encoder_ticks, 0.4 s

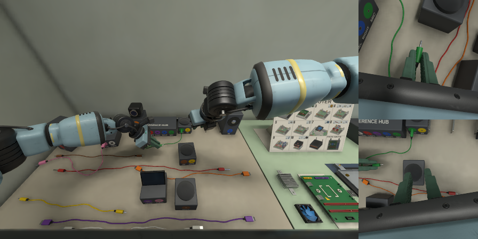R joints 127 29 -114 114 -102 60 72, 484 -79 245, 46 14 -88, 30 -96 0, 24. L joints 92 41 -100 93 -77 44 -37, 504 113 91, 11 -57 -82, -98 -19 1, 11. Torso joints 504. Base. Head 0 40. Camera 117 0 588, 76 0 -64, 0 -100 0
3489,2377,748,3343,891,2727,2869,24,3092,2517,909,3104,1175,2549,1631,11,504,0,0,2048,2049,2505

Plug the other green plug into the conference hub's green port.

3490,2377,748,3343,890,2727,2869,24,3127,2493,848,3151,967,2457,2016,0,504,0,0,2048,2049,2505
